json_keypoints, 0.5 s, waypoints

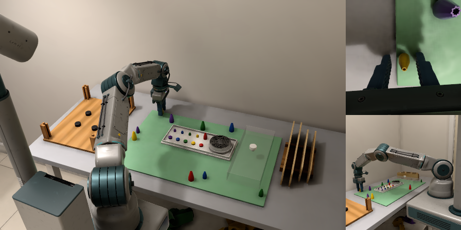R 724 176 24, 0 0 -100, -99 -14 0, 36. Base. Camera -516 -505 1026, 72 36 -59, 42 -90 -4
{"arm": {"points": [724.3, 176.7, 143.8, 751.7, 180.3, 23.7, 695.9, 172.2, 24.0]}, "base": [0.0, 0.0, 0.000]}

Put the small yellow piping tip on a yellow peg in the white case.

{"arm": {"points": [724.2, 175.5, 149.1, 733.8, 177.6, 29.1, 713.6, 174.5, 29.1]}}
